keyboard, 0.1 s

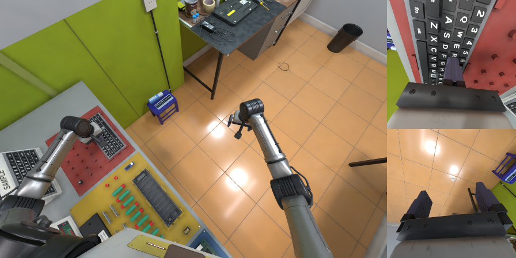R 239 714 300, 0 100 0, -97 0 26, 94. L -492 745 238, 0 100 0, -72 0 -70, 0. Camera 772, 0 93 36, 100 0 0

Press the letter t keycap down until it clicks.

L> f4
